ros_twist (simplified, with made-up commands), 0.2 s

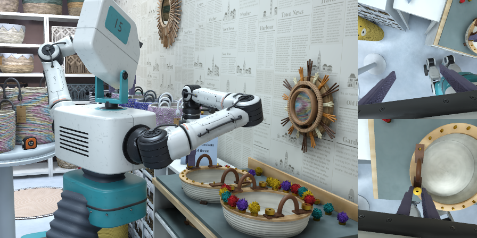R 390 -49 909, 0 1 -100, -48 -87 0, 23. L 327 296 1156, 0 0 -100, 0 -100 0, 128. Base. Camera -646 -1027 1274, 70 70 -14, 71 -70 2

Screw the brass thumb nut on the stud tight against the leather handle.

right_twist: {linear: {x: 0.000, y: 0.000, z: 0.000}, angular: {x: 0.00, y: 0.00, z: -1.04}}
right_gripper: {position: 0.000}
left_twist: {linear: {x: 0.000, y: 0.000, z: 0.000}, angular: {x: 0.00, y: 0.00, z: 0.00}}
left_gripper: {position: 0.128}
cmd_vel: {linear: {x: 0.000, y: 0.000}, angular: {z: 0.00}}
